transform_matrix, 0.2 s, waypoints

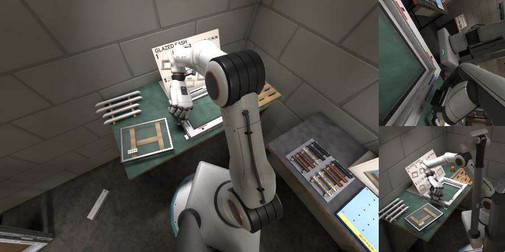R 359 371 75, -37 30 -88, -67 -74 3, 28, tips 22 33 177, 22 101 178, 9 64 89, -14 60 80, -31 60 72. Base. Camera 3 179 698, 46 15 -87, 32 -95 0
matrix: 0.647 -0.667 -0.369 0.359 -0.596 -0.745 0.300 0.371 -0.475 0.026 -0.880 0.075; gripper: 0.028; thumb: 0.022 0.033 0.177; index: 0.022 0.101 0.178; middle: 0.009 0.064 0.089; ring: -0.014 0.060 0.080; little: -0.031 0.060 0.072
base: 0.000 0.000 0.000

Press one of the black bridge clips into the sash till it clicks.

matrix: 0.601 -0.665 -0.443 0.362 -0.549 -0.747 0.376 0.367 -0.581 0.017 -0.814 0.067; gripper: 0.013; thumb: 0.023 0.045 0.174; index: 0.023 0.090 0.176; ring: -0.015 0.061 0.079; little: -0.030 0.059 0.072
